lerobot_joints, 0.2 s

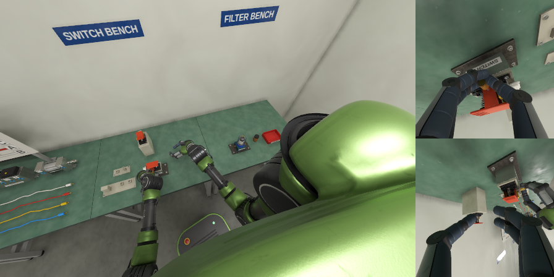R joints -10 -8 106 -12 -35 -101, 580 -76 981, 54 61 -58, -74 67 1, 30, tips 0 -24 145, 12 23 147, -12 23 147. L joints -22 -4 94 -48 -56 -87, 550 105 878, 43 -15 -89, 66 73 20, 0, tips 0 9 145, 12 -1 144, -12 -13 147. Torso joints 737. Base. Camera 95 -37 1732, 50 -29 -82, -51 -86 0
{"right_j1.pos": -9.9, "right_j2.pos": -8.1, "right_j3.pos": 105.7, "right_j4.pos": -12.0, "right_j5.pos": -34.9, "right_j6.pos": -100.9, "right_grip.pos": 23, "right_thumb_x.pos": 0.0, "right_thumb_y.pos": -23.6, "right_thumb_z.pos": 145.4, "right_index_x.pos": 11.5, "right_index_y.pos": 23.0, "right_index_z.pos": 146.8, "right_middle_x.pos": -11.5, "right_middle_y.pos": 23.0, "right_middle_z.pos": 146.8, "left_j1.pos": -22.4, "left_j2.pos": -4.2, "left_j3.pos": 94.0, "left_j4.pos": -48.1, "left_j5.pos": -55.5, "left_j6.pos": -87.0, "left_grip.pos": 0, "left_thumb_x.pos": 0.0, "left_thumb_y.pos": 8.7, "left_thumb_z.pos": 145.1, "left_index_x.pos": 11.5, "left_index_y.pos": -1.3, "left_index_z.pos": 143.6, "left_middle_x.pos": -11.5, "left_middle_y.pos": -12.7, "left_middle_z.pos": 147.2, "t1.pos": 737.1, "forward.pos": 0.0, "left.pos": 0.0, "turn_left.pos": 0.0}

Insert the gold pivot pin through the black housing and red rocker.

{"right_j1.pos": -9.9, "right_j2.pos": -8.1, "right_j3.pos": 105.7, "right_j4.pos": -12.0, "right_j5.pos": -34.9, "right_j6.pos": -100.9, "right_grip.pos": 24, "right_thumb_x.pos": 0.0, "right_thumb_y.pos": -23.7, "right_thumb_z.pos": 145.5, "right_index_x.pos": 11.5, "right_index_y.pos": 22.9, "right_index_z.pos": 146.9, "right_middle_x.pos": -11.5, "right_middle_y.pos": 23.3, "right_middle_z.pos": 147.0, "left_j1.pos": -22.4, "left_j2.pos": -4.2, "left_j3.pos": 94.0, "left_j4.pos": -48.1, "left_j5.pos": -55.5, "left_j6.pos": -87.0, "left_grip.pos": 1, "left_thumb_x.pos": 0.0, "left_thumb_y.pos": 10.7, "left_thumb_z.pos": 145.1, "left_index_x.pos": 11.5, "left_index_y.pos": -3.3, "left_index_z.pos": 143.6, "left_middle_x.pos": -11.5, "left_middle_y.pos": -14.7, "left_middle_z.pos": 147.1, "t1.pos": 737.1, "forward.pos": -0.1, "left.pos": -0.1, "turn_left.pos": 0.0}
